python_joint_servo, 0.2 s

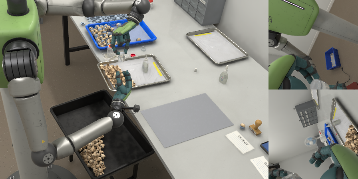R joints 5 24 -24 100 129 -45 50, 460 -28 263, -9 73 68, 66 56 -51, 53, tips 15 13 124, 24 80 126, 7 81 125, -10 40 66, -21 39 60. L joints 71 24 -56 85 121 -104 -110, 462 23 350, 0 -50 -87, 98 16 -9, 21, tips 16 -28 124, 24 -64 125, 6 -64 126, -10 -43 56, -22 -42 51. Camera 161 -1213 1233, 22 72 -65, 97 -22 8
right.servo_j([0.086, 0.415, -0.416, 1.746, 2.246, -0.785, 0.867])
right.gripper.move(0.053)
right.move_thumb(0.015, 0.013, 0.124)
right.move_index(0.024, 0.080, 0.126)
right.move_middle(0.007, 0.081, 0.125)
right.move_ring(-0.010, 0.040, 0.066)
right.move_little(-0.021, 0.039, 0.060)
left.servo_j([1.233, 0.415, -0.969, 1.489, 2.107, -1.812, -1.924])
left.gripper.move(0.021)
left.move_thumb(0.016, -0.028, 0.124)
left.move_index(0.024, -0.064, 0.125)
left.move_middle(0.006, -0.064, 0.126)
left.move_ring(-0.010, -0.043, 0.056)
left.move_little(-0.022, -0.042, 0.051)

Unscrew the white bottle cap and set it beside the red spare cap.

right.servo_j([0.067, 0.338, -0.407, 1.686, 2.367, -0.857, 0.922])
right.move_thumb(0.015, 0.014, 0.124)
right.move_index(0.023, 0.080, 0.126)
right.move_little(-0.021, 0.039, 0.059)
left.gripper.move(0.006)
left.move_thumb(0.017, -0.049, 0.118)
left.move_index(0.022, -0.055, 0.122)
left.move_middle(0.006, -0.053, 0.121)
left.move_ring(-0.010, -0.042, 0.056)
left.move_little(-0.021, -0.041, 0.051)
